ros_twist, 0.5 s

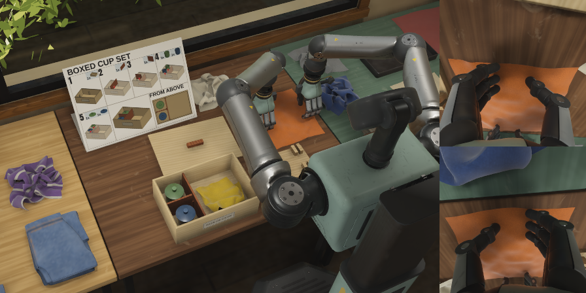R 587 -191 27, -3 0 -100, -100 -1 3, 45, tips 0 -32 145, 23 30 147, 0 30 147, -23 30 147. L 588 3 28, -2 -1 -100, 100 0 -2, 45, tips 0 32 145, 23 -30 147, 0 -31 147, -23 -30 147. Base. Camera -526 773 1554, 55 -30 -78, -42 -90 5

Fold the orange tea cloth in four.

right_twist: {linear: {x: 0.002, y: 0.001, z: -0.013}, angular: {x: 0.00, y: 0.00, z: 0.00}}
right_gripper: {position: 0.045}
right_thumb: {thumb_x: 0.000, thumb_y: 0.000, thumb_z: 0.000}
right_index: {index_x: 0.000, index_y: 0.000, index_z: 0.000}
right_middle: {middle_x: 0.000, middle_y: 0.000, middle_z: 0.000}
right_ring: {ring_x: 0.000, ring_y: 0.000, ring_z: 0.000}
left_twist: {linear: {x: 0.000, y: 0.000, z: -0.011}, angular: {x: 0.00, y: 0.00, z: 0.00}}
left_gripper: {position: 0.045}
left_thumb: {thumb_x: 0.000, thumb_y: 0.000, thumb_z: 0.000}
left_index: {index_x: 0.000, index_y: 0.000, index_z: 0.000}
left_middle: {middle_x: 0.000, middle_y: 0.000, middle_z: 0.000}
left_ring: {ring_x: 0.000, ring_y: 0.000, ring_z: 0.000}
cmd_vel: {linear: {x: 0.000, y: 0.000}, angular: {z: 0.000}}
